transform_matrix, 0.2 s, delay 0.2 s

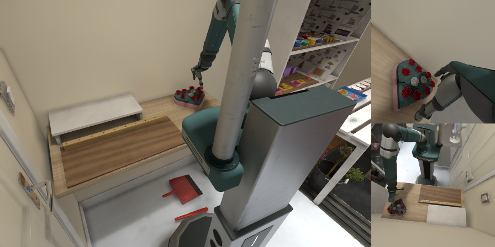R 650 -144 179, 0 -15 -99, 100 -6 1, 69, tips 15 -10 123, 15 105 124, 6 43 74. Base. Camera -331 417 734, 70 -36 -61, -41 -91 6
matrix: 0.056 0.998 -0.001 0.650 0.987 -0.056 -0.150 -0.144 -0.150 0.008 -0.989 0.179; gripper: 0.069; thumb: 0.015 -0.010 0.123; index: 0.015 0.105 0.124; middle: 0.006 0.043 0.074
base: 0.000 0.000 0.000

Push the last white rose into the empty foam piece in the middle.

matrix: 0.244 0.970 -0.008 0.571 0.970 -0.244 -0.013 -0.126 -0.015 -0.004 -1.000 0.213; gripper: 0.071; thumb: 0.015 -0.012 0.123; index: 0.015 0.106 0.123
